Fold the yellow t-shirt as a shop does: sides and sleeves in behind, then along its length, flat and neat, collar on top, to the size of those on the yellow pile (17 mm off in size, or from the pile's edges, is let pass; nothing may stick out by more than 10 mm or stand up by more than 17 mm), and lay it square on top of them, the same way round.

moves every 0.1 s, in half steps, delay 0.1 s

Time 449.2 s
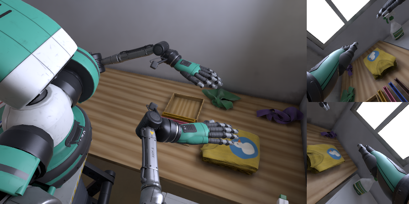C540 R537649368539592500591461518030t556604575i527644596m504653602r482645598l460623585e490608278 L541649442532593480421538548028t555396575i526360601m505347602r482356597l460377585e429639482

hold
hold
hold
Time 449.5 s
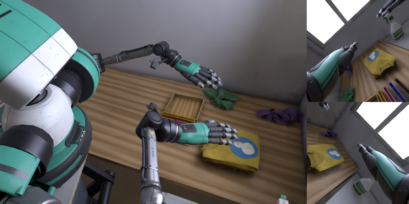C540 R537649368539592500591461518030t556604575i527644596m504653602r482645598l460623585e490608278 L541649442532593480421537548028t555396575i526360601m505347602r482356597l460377585e429639482

done
